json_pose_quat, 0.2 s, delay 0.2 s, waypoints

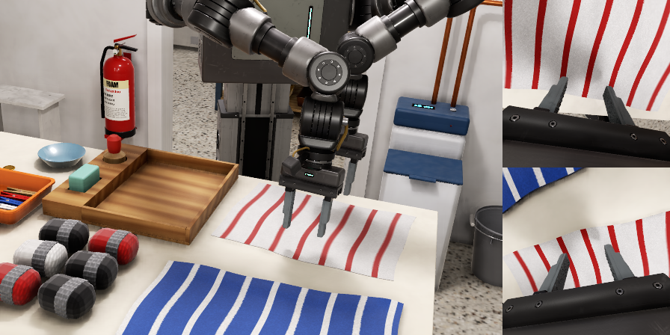R 616 -12 54, 15 -9 -98, -51 -86 0, 58. L 451 84 54, 15 -9 -98, -50 -86 0, 58. Base. Camera 1619 -287 658, -89 15 -43, 13 99 6
{"right": {"position": [0.616, -0.012, 0.054], "rotation": [0.023, 0.961, -0.261, 0.085], "gripper": 0.058}, "left": {"position": [0.451, 0.084, 0.054], "rotation": [0.024, 0.962, -0.259, 0.085], "gripper": 0.058}, "base": [0.000, 0.000, 0.000]}

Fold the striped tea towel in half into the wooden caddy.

{"right": {"position": [0.616, -0.013, 0.015], "rotation": [0.024, 0.958, -0.274, 0.085]}, "left": {"position": [0.451, 0.083, 0.015], "rotation": [0.025, 0.958, -0.272, 0.085]}, "base": [0.000, 0.000, 0.001]}
